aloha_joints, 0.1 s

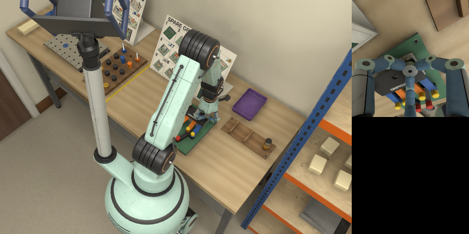R joints -7 29 124 -2 20 161, 375 46 43, -1 0 -100, -88 -47 1, 20, tips 0 -18 131, 16 9 131, -16 9 131. Torso joints 286. Base. Camera -372 -378 1322, 43 35 -83, 64 -77 0
[-0.116, 0.510, 2.169, -0.043, 0.349, 2.811, 0.14, 0.000, -0.018, 0.131, 0.016, 0.009, 0.131, -0.016, 0.009, 0.131, 0.286, 0.000, 0.000, 0.000]

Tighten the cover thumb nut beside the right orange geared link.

[-0.116, 0.506, 2.169, -0.043, 0.355, 2.811, 0.05, 0.000, -0.017, 0.131, 0.015, 0.009, 0.131, -0.015, 0.009, 0.131, 0.287, 0.000, 0.000, 0.000]
